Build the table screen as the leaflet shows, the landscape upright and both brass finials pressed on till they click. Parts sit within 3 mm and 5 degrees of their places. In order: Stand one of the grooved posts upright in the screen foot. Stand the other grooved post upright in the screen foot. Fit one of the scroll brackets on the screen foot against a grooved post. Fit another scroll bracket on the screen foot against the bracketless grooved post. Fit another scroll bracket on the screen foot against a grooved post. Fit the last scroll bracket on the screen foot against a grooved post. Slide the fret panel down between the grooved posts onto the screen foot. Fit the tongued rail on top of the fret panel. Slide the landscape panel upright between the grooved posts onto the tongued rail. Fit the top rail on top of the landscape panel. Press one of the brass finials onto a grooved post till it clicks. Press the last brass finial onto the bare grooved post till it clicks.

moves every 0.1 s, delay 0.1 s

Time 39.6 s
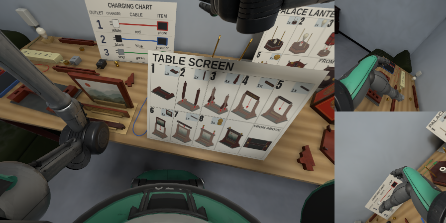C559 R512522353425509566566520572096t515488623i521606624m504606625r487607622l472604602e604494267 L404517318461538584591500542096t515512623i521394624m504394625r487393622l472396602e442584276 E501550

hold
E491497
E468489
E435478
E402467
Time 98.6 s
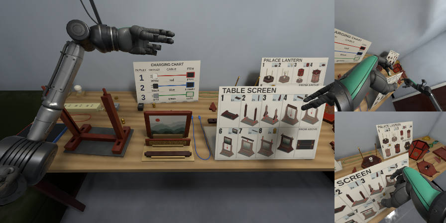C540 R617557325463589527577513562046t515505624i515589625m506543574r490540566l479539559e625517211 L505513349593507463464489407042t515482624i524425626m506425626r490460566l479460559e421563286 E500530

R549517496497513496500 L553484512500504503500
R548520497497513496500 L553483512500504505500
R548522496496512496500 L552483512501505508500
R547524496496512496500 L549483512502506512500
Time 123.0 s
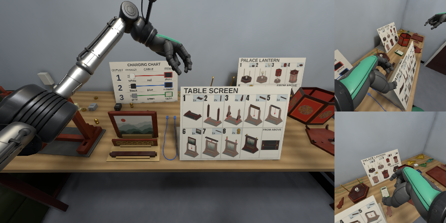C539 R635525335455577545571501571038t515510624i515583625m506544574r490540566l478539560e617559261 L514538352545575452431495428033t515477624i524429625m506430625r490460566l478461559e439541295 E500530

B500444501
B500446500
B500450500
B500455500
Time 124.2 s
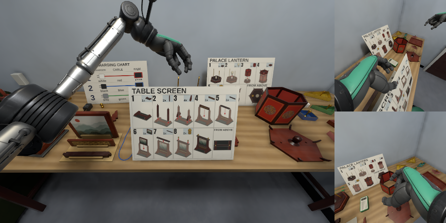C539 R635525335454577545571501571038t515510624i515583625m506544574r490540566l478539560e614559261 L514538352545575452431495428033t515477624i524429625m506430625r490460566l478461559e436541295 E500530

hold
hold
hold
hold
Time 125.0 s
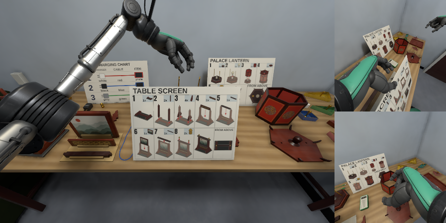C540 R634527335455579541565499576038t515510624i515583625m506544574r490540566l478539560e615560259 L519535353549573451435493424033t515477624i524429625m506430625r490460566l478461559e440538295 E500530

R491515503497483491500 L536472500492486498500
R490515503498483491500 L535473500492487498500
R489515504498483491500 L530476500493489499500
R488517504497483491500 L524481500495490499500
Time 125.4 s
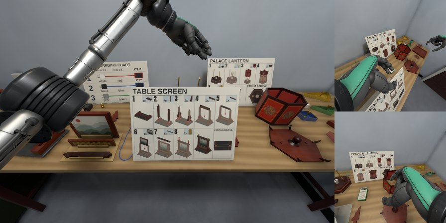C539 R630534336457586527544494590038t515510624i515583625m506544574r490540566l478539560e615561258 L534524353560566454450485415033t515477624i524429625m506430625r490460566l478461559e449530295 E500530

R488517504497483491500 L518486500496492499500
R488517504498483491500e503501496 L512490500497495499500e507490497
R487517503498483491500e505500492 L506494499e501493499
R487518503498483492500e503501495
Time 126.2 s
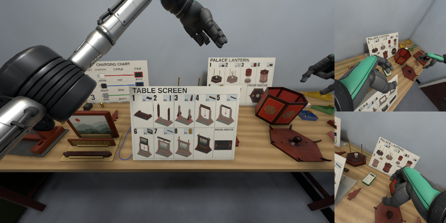C540 R619550338474596503492495600038t515510624i515583625m506544574r490540566l478539560e615562256 L541517353565562456459481411033t515477624i524429625m506430625r490460566l478461559e453525294 E500530

R484523504500482493500
R484523504500482494500
R483525503500482494500
R482526503500482494500
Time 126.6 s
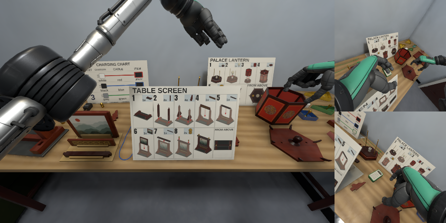C540 R612561340485599496462497593038t515510624i515583625m506544574r490540566l478539560e613565257 L541517353565562456459481411033t515477624i524429625m506430625r490460566l478461559e453525294 E500530

R482526504500482495500
R483527504500482496500
R482527504501481496500
R482526504502481496500
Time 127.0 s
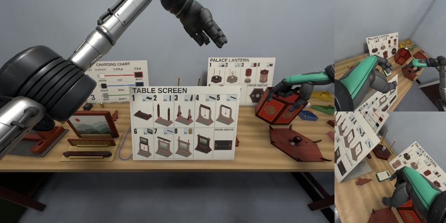C540 R605572341492599494441500581038t515510624i515583625m506544574r490540566l478539560e611569258 L541517353565562456459481411033t515477624i524429625m506430625r490460566l478461559e453525294 E500530

R483525503502481497500
R484525503502481498500
R484525503502482498500
R485524503503482498500
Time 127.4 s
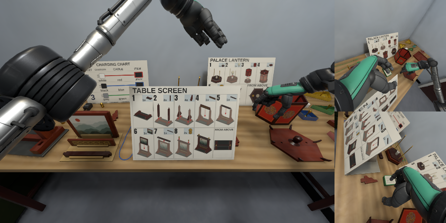C540 R598583343497600496421500561038t515510624i515583625m506544574r490540566l478539560e608572260 L541517353565562456459481411033t515477624i524429625m506430625r490460566l478461559e453525294 E500530

R485524502503481498500
R485523502503481499500
R486522502503481499500
R487522503504481500500
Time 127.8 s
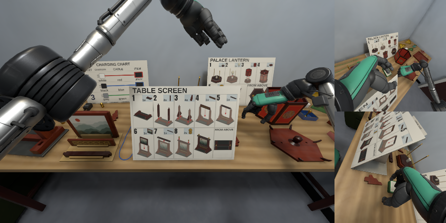C540 R591594344500600501406500533038t515510624i515583625m506544574r490540566l478539560e604574262 L541517353565562456459481411033t515477624i524429625m506430625r490460566l478461559e453525294 E500530

R486522503504481500500
R487520502503482500500
R489516501502485500500
R493512501502490500500
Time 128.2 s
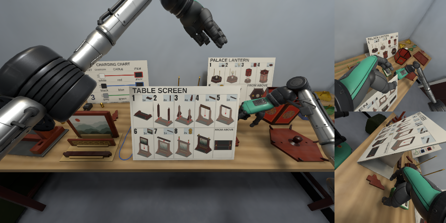C540 R586602345499600505400498509038t515510624i515583625m506544574r490540566l478539560e601575265 L541517353565562456459481411033t515477624i524429625m506430625r490460566l478461559e453525294 E500530

R496507501502494500500
R498503500501496500500
R499501500
hold
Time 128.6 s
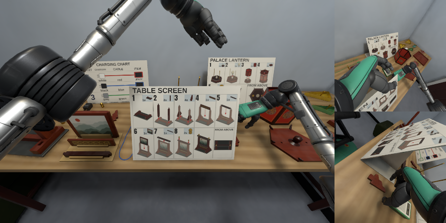C540 R584605345498600507400498500038t515510624i515583625m506544574r490540566l478539560e600575266 L541517353565562456459481411033t515477624i524429625m506430625r490460566l478461559e453525294 E500530

hold
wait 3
R495505494
R490512487499500501500
R487519481
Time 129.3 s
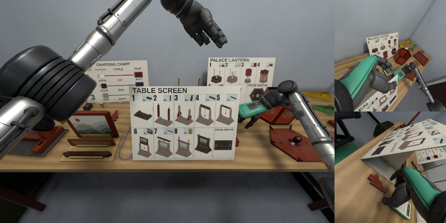C540 R583607343498600507400498500038t515510624i515583625m506544574r490540566l478539560e600577264 L541517353565562456459481411033t515477624i524429625m506430625r490460566l478461559e453525294 E500530

R487521479498499501500
R491519483
R496514489
R499509493500500500500
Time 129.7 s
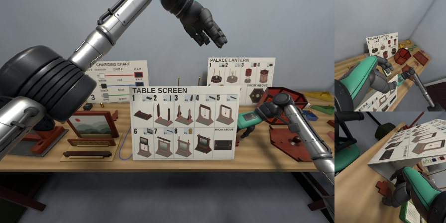C540 R579615336497600505400497500038t515510624i515583625m506544574r490540566l478539560e601583257 L541517353565562456458481411033t515477624i524429625m506430625r490460566l478461559e453525294 E500530

R499505496
R500502498
R500501499
hold
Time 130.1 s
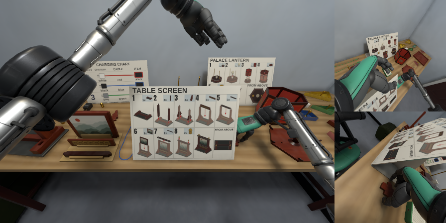C540 R579617334497600505400497500038t515510624i515583625m506544574r490540566l478539560e601584255 L541517353565562456459481411033t515477624i524429625m506430625r490460566l478461559e453525294 E500530

hold
Rt500503500i500497500
Rt500505500i500495500
Rt500505500
Rt500504500i500495500
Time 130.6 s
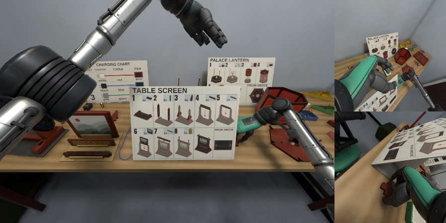C540 R579617334497600505400497500032t515514624i515579625m506544574r490540566l478539560e601584255 L541517353565562456459481411033t515477624i524429625m506430625r490460566l478461559e453525294 E500530

Rt500504500i500495500
Ri500495500
Rt500504500i500495500
Rt500502500i500497500
Rt501508499i501492499m500500498r500500498l500500499
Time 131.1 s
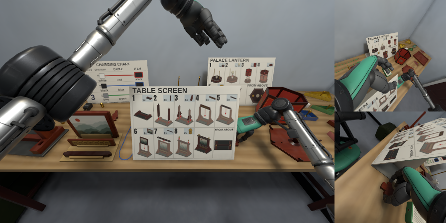C540 R579617334497600505400497500027t515517624i515574626m506544574r490540566l478539559e601584255 L541517353565562456459481411033t515477624i524429625m506430625r490460566l478461559e453525294 E500530

Rt501514498i501486497m500500497r500500497l501500497
Rt502516497i502484496m500500497
R501499500t501517497i502483496m500500497r500500497l501501497
R504494503m500500497r500500497l501500498
R508488506500501500500m500500497l500500498
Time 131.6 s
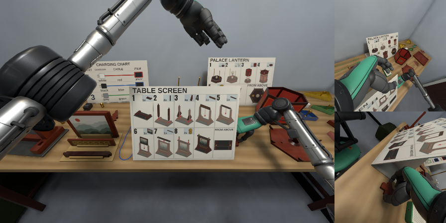C540 R579616335497600505400497500025t515518624i515573625m506544570r490540562l479540556e601583256 L541517353565562456459481411033t515477624i524429625m506430625r490460566l478461559e453525294 E500530

R515483507m500500497r500500497l500500498
R523478507
R524473496502499499500m500500497r500501497l500501498e515482498
R519469481503498499500e526482481
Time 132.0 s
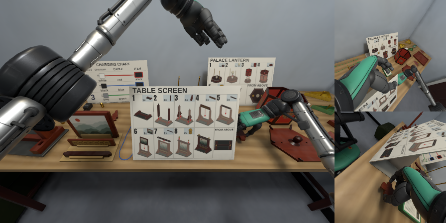C540 R588608337497600506400497500025t515518624i515573625m506544566r490540559l479540554e605578258 L541518353565562456459481411033t515477624i524429625m506430625r490460566l478461559e453525293 E500530

R507472466504498500500m500500497r500501498l500501498e531486465
R493478455504497500500e527493455
R485480450504496500500e521497452
R483480449504496500500m500501499r500501499l500501499e514499454
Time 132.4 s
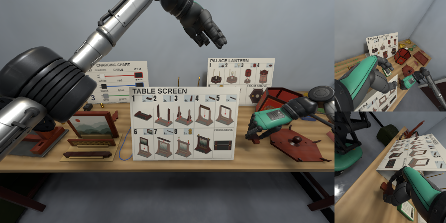C539 R587597320498599513400498496025t515518624i515573625m506544564r490541557l478541552e616574241 L541518353565562456458481411033t515477624i524429625m506430625r490460566l478461559e453525294 E500530

R482479451504496501500e507504459
R481476453505496501500
R479473456506495500500t501518497r499501499e493516474
R478469460507495500500e489517484
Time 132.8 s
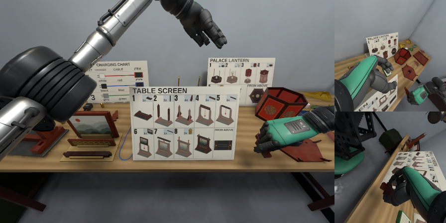C540 R580586301497598522400499491026t515518624i515573625m506545563r490542556l478542551e617577225 L541517353565562456458481411033t515477624i524429625m506430625r490460566l478461559e453525294 E500530

R475465467508494500500
R473462474508494500500
R472460486509494500500
R471458497510493500500
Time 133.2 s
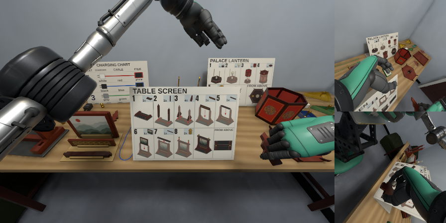C539 R567568291495593537402502481026t515518625i515573625m506545563r490543556l478542551e616578226 L541518353565562456458481411033t515477624i524429625m506430625r490460566l478461559e453525294 E500530

R472459510510493500500
R474462521509494500500
R478468527507495501500
R483474529506496501500
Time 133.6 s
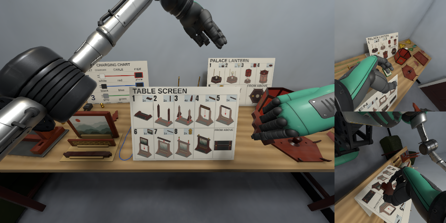C539 R557554299493589546404506474026t515518625i515573625m506545563r490543556l478542551e624560237 L541518353565562456459481411033t515477624i524429625m506430625r490460566l478461559e453525294 E500530

R487478530506497501500e502473523
R488477535507498502500e489496539
R486476541507497502500
R486479539506497500500
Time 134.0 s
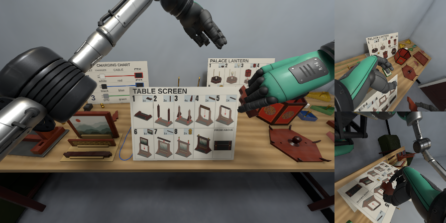C539 R552544314490585552405507470026t515518625i515573625m506545563r490543556l478542551e620554252 L541518353565563456459481411033t515477624i524429625m506430625r490460566l478461559e453525294 E500530

R488483534505498500500
R492487524504498500500
R495490516503499500500
R498494509
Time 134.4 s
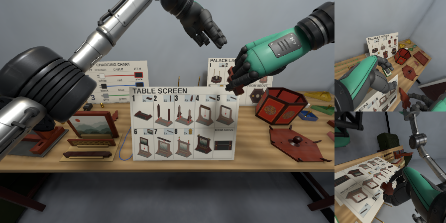C540 R548538325489582556406509467026t515518625i515573625m506545563r490543556l478542551e613553264 L541518353565562456459481411033t515477624i524429625m506430625r490460566l478461559e453525294 E500530

R499498503502500500500
hold
hold
R500499500 L500499499
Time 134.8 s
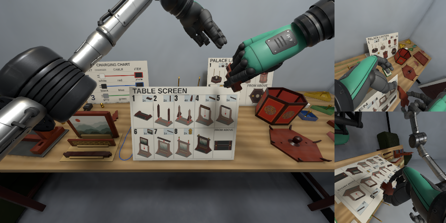C540 R547538326489581557406510467026t515518625i515573625m506545563r490543556l478542551e613552265 L541518353565562456459481411033t515477624i524429625m506430625r490460566l478461559e453525294 E500530

R500493499e497498502 L500493498e505501499
R500484498e493493503 L499484498501499500500e512496496
R500477498e491486502 L499477498e517487492
R500475498e491482500 L500474498e518479490
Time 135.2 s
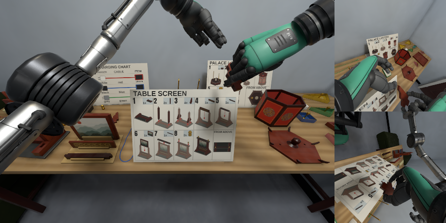C538 R547537328488581557406510467026t515518625i515573625m506545563r490543556l478542551e610555268 L541516355565563457459482411033t515477624i524429625m506430625r490460566l478461559e457527294 E500530

R500479499e493483499 L500480500e517478490
R500486501e494487498 L500488502e514482491
R500495503e495495499 L500497503499500500500e511493495
hold
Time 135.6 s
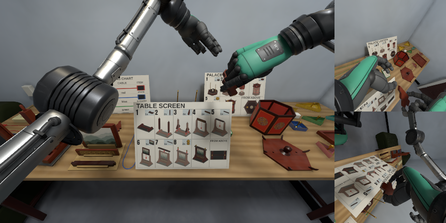C536 R548541332489581557406510467026t515518625i515573625m506545563r490543556l478542551e608559272 L541520359565562457459481411033t515477624i524429625m506430625r490460566l478461559e463530295 E500530

L500503502
hold
hold
hold
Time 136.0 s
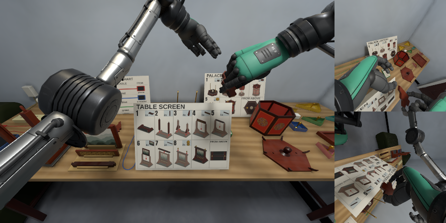C536 R548541332489581557406510467026t515518625i515573625m506545563r490543556l478542551e607559272 L541520359565562457459481411033t515477624i524429625m506430625r490460566l478461559e464530294 E500530

B500504500
B500511500
B500520500
R495499500 B500529500
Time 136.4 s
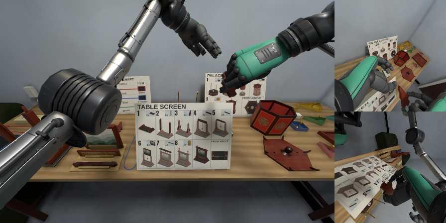C536 R547541332488581557406509467026t515518625i515573625m506545563r490543556l478542551e606558272 L541520359565563457459481411033t515477624i524429625m506430625r490460566l478461559e462530294 E500530

B500537500
B500544500
B500551500
B500556500
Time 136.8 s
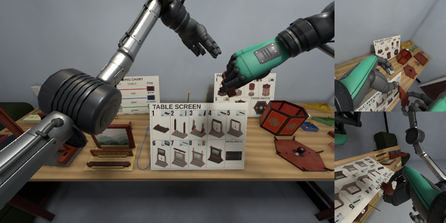C536 R547541332488581557406510467026t515518625i515573625m506545563r490543556l478542551e607559272 L541520359565563457459481411033t515477624i524429625m506430625r490460566l478461559e463530294 E500530

B500560501
B500564501
B500567500
B499567500
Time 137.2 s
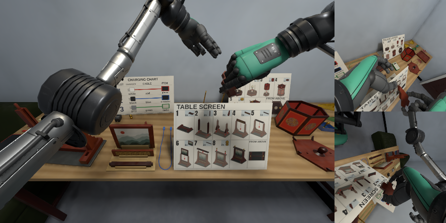C536 R547541332489581557406510467026t515518625i515573625m506545563r490543556l478542551e607559272 L541520359565562457459481411033t515477624i524429625m506430625r490460566l478461559e464530294 E500530

B499567500
B500565500
B500562500
B500558501
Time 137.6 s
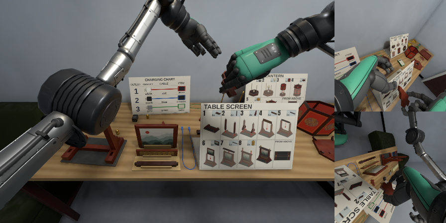C536 R548540332489581557406510467026t515518625i515573625m506545563r490543556l478542551e611558272 L541520359565562457459481411033t515477624i524429625m506430625r490460566l478461559e467530294 E500530

B500554501
B500547500
B500540500
B500532500
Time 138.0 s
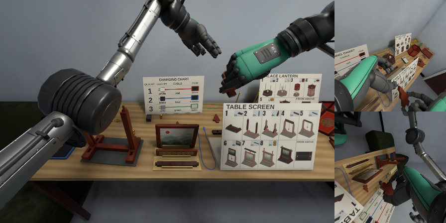C536 R548540332489581557406510467026t515518625i515573625m506545563r490543556l478542551e608559272 L541520359565562457459481411033t515477624i524429625m506430625r490460566l478461559e465530294 E500530

B500524500
B500515500
hold
hold
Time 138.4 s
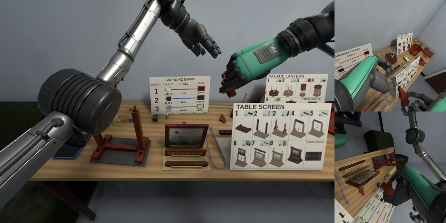C536 R548540332489581557406510467026t515518625i515573625m506545563r490543556l478542551e608558272 L541520359565562457459481411033t515477624i524429625m506430625r490460566l478461559e465530294 E500530

hold
hold
hold
hold
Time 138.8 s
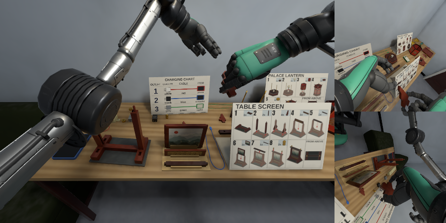C536 R548540332489581557406510467026t515518625i515573625m506545563r490543556l478542551e608558272 L541520359565562457459481411033t515477624i524429625m506430625r490460566l478461559e464530294 E500530

hold
hold
hold
hold
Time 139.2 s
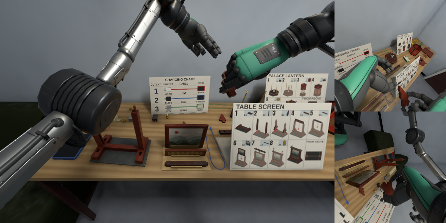C536 R547541332489581557406510467026t515518625i515573625m506545563r490543556l478542551e607558272 L541520359565562457459481411033t515477624i524429625m506430625r490460566l478461559e463530294 E500530

L494504497498497500500
L489511493495493500500e480528507
L483519489492490500500e467537507
R499501500 L479526484490488500500e463541504
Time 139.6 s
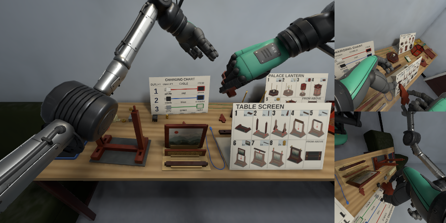C536 R547541332489581557406510467026t515518625i515573625m506545563r490543556l478542551e607559272 L537524357569560459468475409033t515477624i524429625m506430625r490460566l478461559e456540296 E500530

R496506498501499500500 L475530480488487501500e461540500
R492513496503498500500 L474532478487487502500e456531497
R488521493505497500500 L472534478487488503500e452521494
R484528492506496499500 L471536478486489504500e457519491
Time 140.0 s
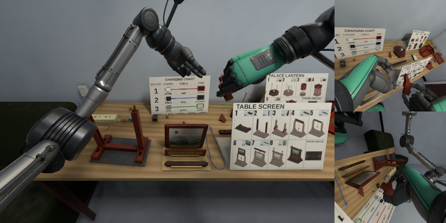C536 R544546331487579560407511465026t515518625i515573625m506545563r490543556l478542551e608562269 L527538348576555464487459410033t515477624i524429625m506430625r490460566l478461559e437554295 E500530

R480536490508495499500 L472534479486489505500e468518490
R476543489509494500500 L475531481486490506500e473513491
R475544489510493500500 L478527483485491507500e478506492
R475541490509493500500 L480524485485491507500
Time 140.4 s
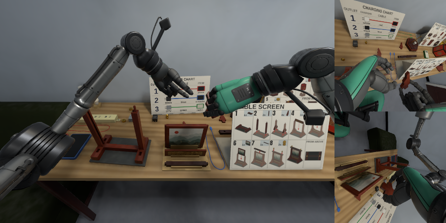C536 R533565326482569570411518459026t515518625i515573625m506545563r490543556l478542551e610573260 L515553339577553465507439421033t515477624i524429625m506430625r490460566l478461559e425560291 E500530

R476527494507495500500 L484518488488493506500
R478514498504497500500 L489513492492496505500
R485504501 L494508496495498503500
R492499502 L497504498497498501500
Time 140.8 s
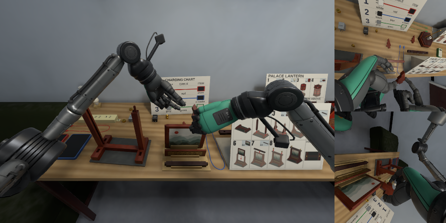C536 R526571326480565573412520457026t515518625i515573625m506545563r490543556l478542551e608577258 L511558336577554465515432429033t515477624i524429625m506430625r490460566l478461559e422562290 E500530

L498501499499499501500
R499498500 L499500499
hold
hold
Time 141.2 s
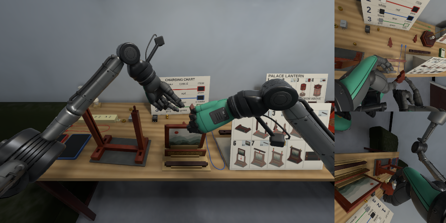C536 R525570326479566573412520457026t515518625i515573625m506545563r490543556l478542551e607577259 L510559336577554465516431429033t515477624i524429625m506430625r490460566l478461559e421562289 E500530

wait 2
R500499500501500500500 L507504498499500500500t500497500i500502500m501503500
L514510496498500499500t500495500i500504500m501505500
L520515494498500499500t500495500m500505500
L523516493t500495500i500504500m500505500
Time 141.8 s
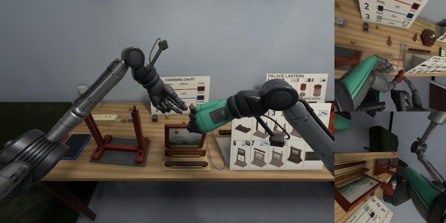C536 R525570326479565573412521457026t515518625i515573625m506545563r490543556l478542551e607577259 L515562335577553464515429431025t515473624i524432625m507434625r490460566l478461559e424564290 E500530

L520514492499500500500t500496500i500504500m500505500
L515509493t500496500i500504500m500505500
Rt502517496i502485497r500501500 L509506495t500496500i500504500m500505500
L506504497t500496500i500504500m500505500
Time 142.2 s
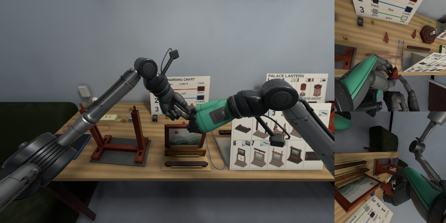C536 R525570326479565573412521457026t515518625i515573625m506545563r490543556l478542551e607577259 L522567332577552463515429431015t515468624i524437625m506440625r490460566l478461559e427566290 E500530

Lt500495500i500504500m500505500
Lt500495500i500504500m500503500
Lt500500499i500504500m500500499
Lt500501499i500504500
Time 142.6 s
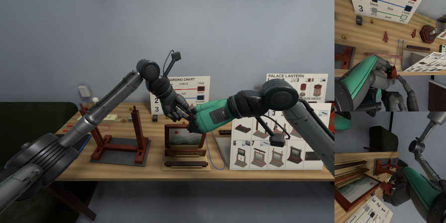C536 R525570326479565573412520457025t516519624i516573625m506545563r490543556l478542551e607577259 L523568332577552463515429431010t515466625i524441625m507442626r490460566l478461559e428567290 E500530

Lt500497499i499500500m500503499
Lt500489497i499502499m499506498r500500499
Lt501482495i499505498m499509497r500500497l500500497
Lt502479493i499508497m499511495l501500497
